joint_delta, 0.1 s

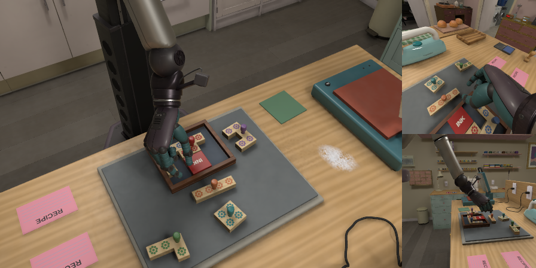R joints 42 68 20 94 34 -33 5, 596 -275 108, 46 13 -88, 28 -96 0, 13, tips 15 28 124, 15 67 125, 6 44 74, -10 40 66, -21 40 59. Torso joints 907. Camera 968 -542 767, -49 42 -77, 65 76 0

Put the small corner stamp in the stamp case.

R505550481358492601470499t500500500i500500500m500500500r500500500l500500500
